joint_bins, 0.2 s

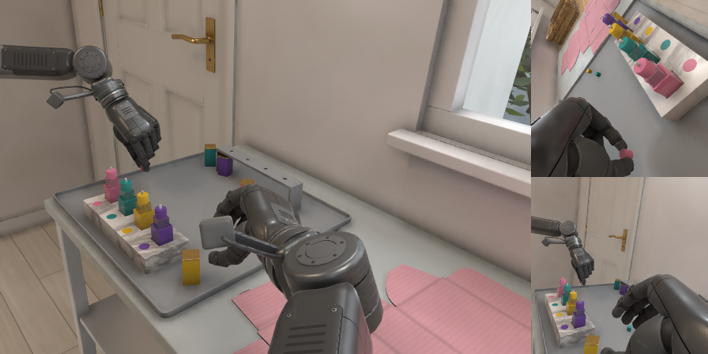R joints 57 78 -54 114 148 -38 -41, 431 -184 159, -9 71 -70, 66 57 50, 36, tips 15 21 124, 21 72 125, 4 72 125, -12 73 122, -28 75 109. L joints 92 59 -86 91 113 -58 -69, 549 246 67, 26 1 -97, -3 100 1, 1, tips 15 -36 125, 15 -60 126, 6 -44 66, -10 -41 59, -22 -41 53. Torso joints 185. Base. Camera 149 -551 472, 62 65 -44, 74 -68 5

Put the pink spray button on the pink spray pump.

128 128 128 128 128 128 128 97 128 128 128 128 128 128 128 128 128 128 128 128 128 128 128 140 140 123 165 97 139 193 0 128 128 128 128 128 128 128 128 128 128 128 128 128 128 128 128 128 128 128
